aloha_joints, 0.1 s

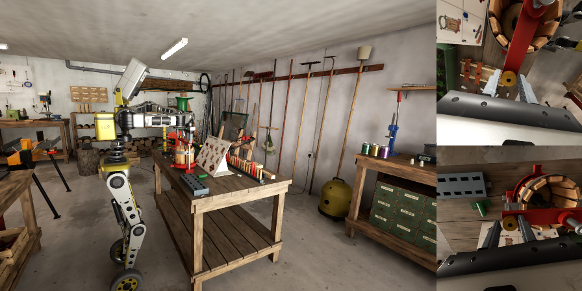R joints 88 0 -85 60 86 -93 -130, 506 42 1028, 0 0 -100, -18 98 0, 38. L joints 106 47 -113 85 -78 80 130, 505 280 1027, 0 0 -100, -100 -8 0, 38. Torso joints 473. Base. Camera -34 -1472 1346, 46 86 -21, 89 -46 3
[1.859, 0.816, -1.979, 1.486, -1.357, 1.397, 2.266, 0.35, 1.545, -0.009, -1.488, 1.053, 1.507, -1.626, -2.266, 0.34, 0.473, 0.000, 0.000, 0.000]

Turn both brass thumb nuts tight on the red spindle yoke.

[1.882, 0.809, -2.015, 1.484, -1.337, 1.381, 2.616, 0.35, 1.544, -0.011, -1.485, 1.050, 1.506, -1.628, -2.619, 0.34, 0.473, 0.000, 0.000, 0.000]
